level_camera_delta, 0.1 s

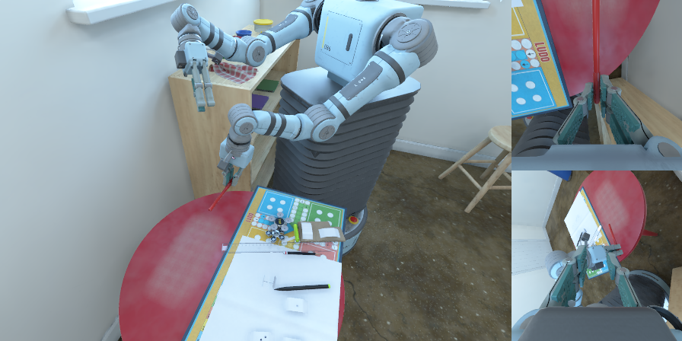R -139 325 635, 22 72 -66, -46 67 58, 34. L -68 553 571, -17 98 9, -89 -20 42, 10. Camera 1253, 1 67 74, 100 -1 0

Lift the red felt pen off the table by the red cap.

R500500500500500500500 L504485517511509512490
